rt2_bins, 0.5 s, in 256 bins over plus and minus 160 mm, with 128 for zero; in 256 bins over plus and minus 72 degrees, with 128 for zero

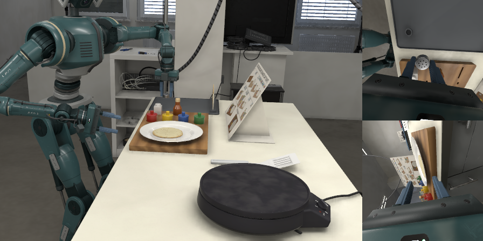R 362 -197 921, 83 51 -24, -20 -12 -97, 50. L 367 251 949, -1 0 -100, 99 17 -1, 35. Base. Camera 1208 -1494 1432, -38 87 -30, 91 41 3

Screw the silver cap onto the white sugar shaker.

0 128 128 128 128 128 128 139 128 90 128 128 127 212 255 128 128 128
